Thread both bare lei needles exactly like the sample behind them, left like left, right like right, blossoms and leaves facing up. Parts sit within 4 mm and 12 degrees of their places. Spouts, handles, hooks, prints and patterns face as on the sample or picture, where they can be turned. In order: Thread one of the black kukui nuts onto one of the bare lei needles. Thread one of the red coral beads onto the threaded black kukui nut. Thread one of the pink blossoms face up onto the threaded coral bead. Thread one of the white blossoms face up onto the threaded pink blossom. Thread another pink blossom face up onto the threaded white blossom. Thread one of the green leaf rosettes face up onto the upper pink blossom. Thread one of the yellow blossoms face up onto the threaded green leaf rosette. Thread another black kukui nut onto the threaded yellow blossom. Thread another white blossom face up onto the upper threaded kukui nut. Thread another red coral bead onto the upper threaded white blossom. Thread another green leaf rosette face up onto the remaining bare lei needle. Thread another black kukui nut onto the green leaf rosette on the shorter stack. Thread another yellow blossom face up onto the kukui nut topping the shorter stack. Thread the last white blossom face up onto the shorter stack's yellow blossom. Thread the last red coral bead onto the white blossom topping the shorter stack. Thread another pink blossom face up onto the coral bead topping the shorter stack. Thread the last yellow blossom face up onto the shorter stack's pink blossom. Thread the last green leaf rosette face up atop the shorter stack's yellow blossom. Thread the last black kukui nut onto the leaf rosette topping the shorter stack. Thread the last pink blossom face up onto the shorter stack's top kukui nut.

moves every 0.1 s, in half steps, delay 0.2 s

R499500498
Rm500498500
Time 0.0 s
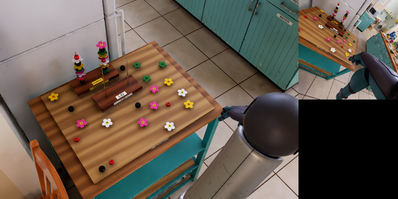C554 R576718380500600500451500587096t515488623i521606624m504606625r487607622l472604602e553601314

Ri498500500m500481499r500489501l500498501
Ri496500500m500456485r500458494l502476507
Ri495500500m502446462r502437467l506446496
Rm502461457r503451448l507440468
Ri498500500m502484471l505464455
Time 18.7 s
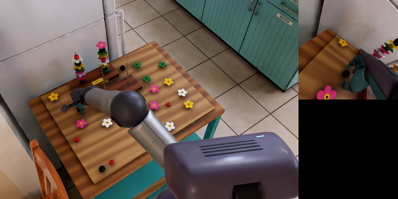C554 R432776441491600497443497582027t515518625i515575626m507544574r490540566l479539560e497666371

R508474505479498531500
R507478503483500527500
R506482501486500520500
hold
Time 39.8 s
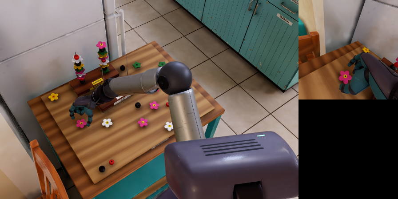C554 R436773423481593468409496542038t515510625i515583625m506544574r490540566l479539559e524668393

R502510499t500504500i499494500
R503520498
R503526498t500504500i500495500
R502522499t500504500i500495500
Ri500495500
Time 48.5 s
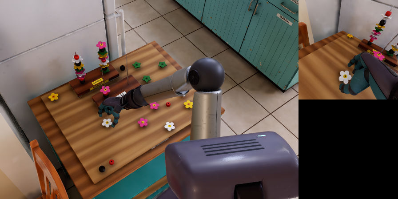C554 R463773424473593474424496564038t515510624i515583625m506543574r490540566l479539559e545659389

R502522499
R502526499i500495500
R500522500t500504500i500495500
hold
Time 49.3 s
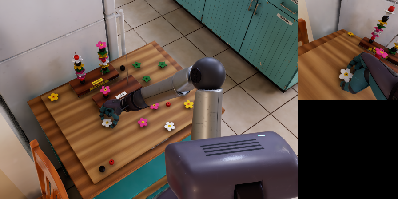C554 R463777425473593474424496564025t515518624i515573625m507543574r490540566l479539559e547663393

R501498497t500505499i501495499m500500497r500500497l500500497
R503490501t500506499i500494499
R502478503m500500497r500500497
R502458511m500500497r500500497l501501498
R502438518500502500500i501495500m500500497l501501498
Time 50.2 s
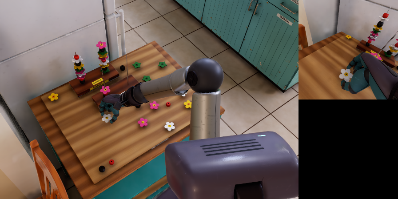C554 R463767428473593474424496565023t515519624i515571625m507543568r490541560l478541554e542655383

R503362540500506500500
R505362539500506500500
R503364543500506500500
R498366550
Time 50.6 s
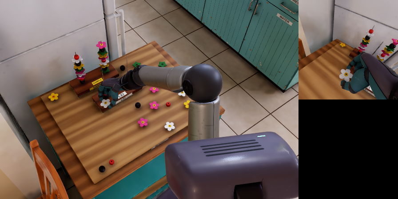C554 R463747434472593475426496567023t515520624i515571625m507544567r490542560l478541554e539648370

R491374562500504500500
R487386571500504500500
R485414575
R485442570500504500500
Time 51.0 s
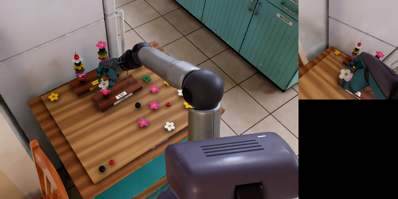C554 R463726442472593476428496569022t515520624i515571625m507544567r490542559l478541554e537646367

R490476556
R494498539
R496508521t500506499i501494499r500500499
hold
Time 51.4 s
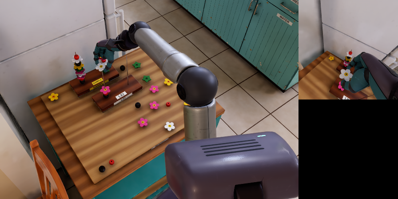C554 R460718453471593476429496570022t515520624i515571625m507544567r490542559l478541554e535649372

hold
hold
hold
R503498498
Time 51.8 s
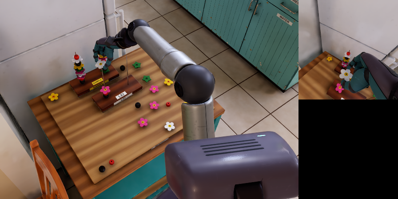C554 R460719455471593476429496571022t515521624i515571625m507544567r490542559l478541554e534650373

R504498500
hold
R504500500
R503504498
R502508499
R502512499
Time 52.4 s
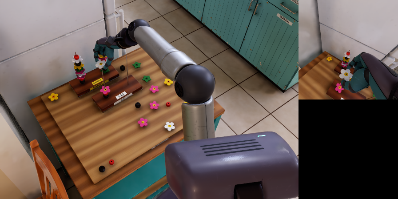C554 R460719455471593476429496571022t515521624i515571625m507544567r490542559l478541554e534650373

R502512499
R502510499
hold
hold
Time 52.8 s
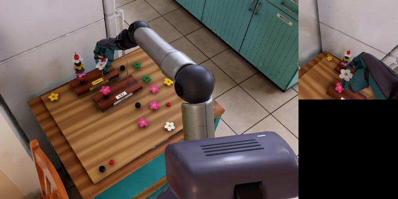C554 R460721455471593476429496571021t515521624i515570625m507544567r490542559l478541554e534650374

R503500498
hold
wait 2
R502520499
R502544499
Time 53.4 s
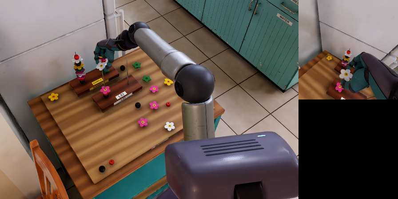C554 R460722455471593476429496571021t515521624i515570625m507544567r490542559l478541554e534650374

R502576499
R502598499
R502612499
R502616499
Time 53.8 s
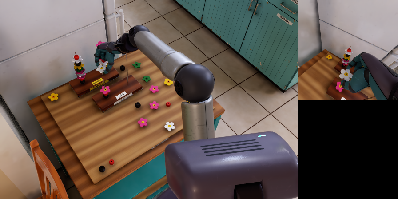C554 R460729455471593476429496571021t515521624i515570625m507544567r490542559l478541554e534652377

R501610497
R503598498e496534543
R502576496
R503556498
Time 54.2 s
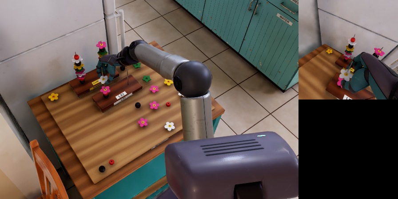C554 R460747455471593476429496571021t515521624i515570625m507544567r490542559l478541554e534657385

R502532499
R502516499
hold
hold
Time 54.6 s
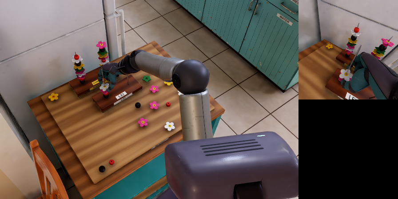C554 R460755455471593476429496571021t515521624i515570625m507544567r490542559l478541554e534660388

hold
Rt499504499i500495499
R502496499t500501500i500498500
R503492501t500499500i500501500
R506486501500502500500t500497500i500503500
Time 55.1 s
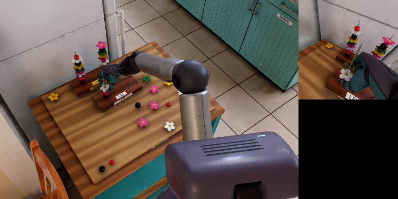C554 R460756455471593476429496571022t515520624i515571625m507544567r490542559l478541554e534660388

R518472503500508500500t500495500i500505500
R532462499500512500500t500490500i500511500m500500503r500499503l500499502
R560464480500512500500t500493500m500499505r500499505l501498503
R582474457m500500505
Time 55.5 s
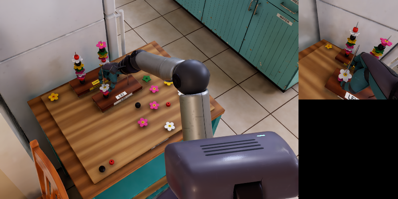C554 R462753456471593477431496573031t515515624i515577625m507544567r490541560l478540554e535658386

R589500431500500500500m500500504r500499503l501499503
R587524416500492500500r500500502
R588546418500488500500m500500502r500500502
R592558425500488500500l500501501
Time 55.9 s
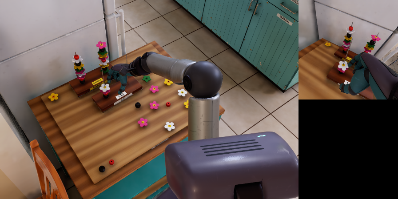C554 R475751447470593478433496574038t515511624i515583625m507544573r490540565l479538558e543652378

R595564430500488500500
R593564429497488499500
R585562432497488499500
R575560438500488500500e541510510
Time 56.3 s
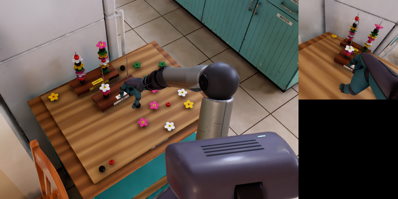C554 R489761436471593476428496570038t515510624i515583625m507544574r490540566l479539559e553651377

R560556449500490500500
R547550462500492500500
R531538474
R518526484500496500500
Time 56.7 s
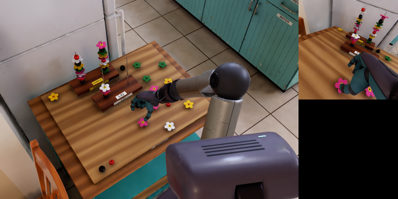C554 R499770428473593474425496566038t515510624i515583625m507544574r490540566l479539559e559653379

R510514489
hold
hold
hold
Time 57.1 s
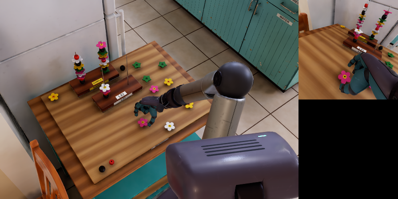C554 R501773426473593474423496564038t515510624i515583625m507544574r490540566l479539559e561654381

hold
R501510497t500505500i500495500
R501522497
R501526497i500495500
R499522498t500504500i500495500
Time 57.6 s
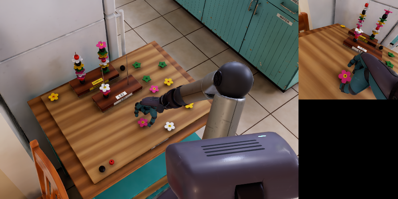C554 R502775425473593474423496564033t515514624i515579625m507544574r490540566l479539559e561655382

Ri500495500
Rt500504500i500495500
Rt500504500i500495500
Rt500501500i500498500
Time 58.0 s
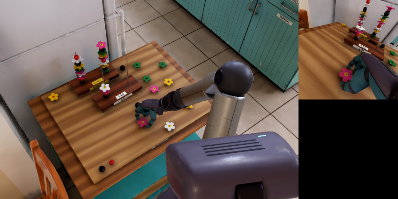C554 R501777425473593474423496564027t515517624i515574625m507544574r490540566l479539559e562657384

Rt500505499i501495499m500500498r500500498l500500498
R502498499m500500497r500500497
R498492501t500507499i500494499m500500497r500500497l501500497
R494484506i500494499m500500497r500500497
R483466515500502500500m500500497r500500497l500500498
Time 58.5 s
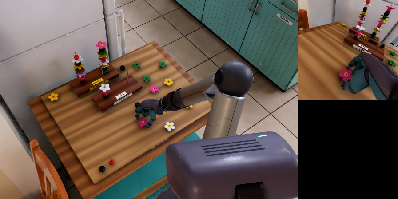C554 R501777425473593474423496564025t515519624i515572625m507544572r490540563l478539557e562657384

R472448524m500500497l500501498
R460424534500504500500
R451408542m500500498r500501499l500501499
R445394548500504500500
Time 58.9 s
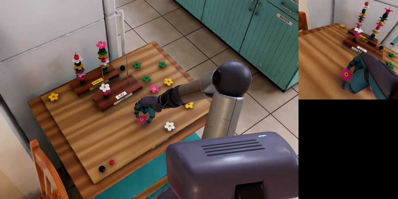C554 R499772428473593474424496565024t515519624i515572625m507544568r490540560l479540555e558654381

R441388550500504500500
R441384553500504500500
R439384554500506500500
R439384554
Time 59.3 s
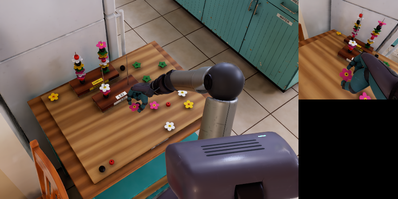C554 R490756436473593474425497566023t515520624i515572625m507544567r490541560l478541554e551649374

R438382552500506500500
R441384553
R441384553501506502500
R434390550
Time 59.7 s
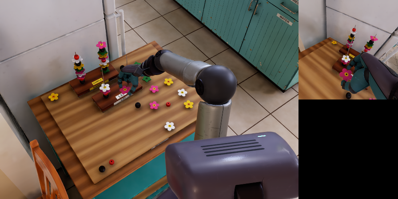C554 R480739445472593475427497568023t515520624i515571625m507544567r490541560l478541554e545647371

R427398542501504502500
R423422531
R425448520500502500500
R442478512
